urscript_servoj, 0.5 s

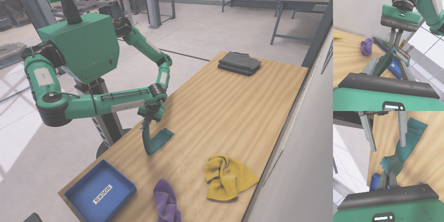R joints 86 18 -101 85 101 -96 126, 546 -72 1004, -35 -20 -92, 79 47 -40, 6. L joints 19 37 -57 110 154 -4 87, 509 -6 978, 50 -87 1, -79 -45 42, 66. Torso joints 749. Base. Camera 1081 -445 1646, -53 52 -67, 76 64 -10
servoj([1.4957, 0.3188, -1.7557, 1.4768, 1.7610, -1.6840, 2.1948]) # right
rq_move(240) # right
servoj([0.3399, 0.6453, -0.9984, 1.9190, 2.6864, -0.0687, 1.5166]) # left
rq_move(101) # left
set_torso([0.749])
set_base([0.000, 0.000, 0.0000])

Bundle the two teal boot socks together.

servoj([1.4882, 0.2891, -1.7523, 1.4288, 1.7750, -1.6978, 2.1988]) # right
rq_move(238) # right
set_base([0.000, 0.000, 0.0005])
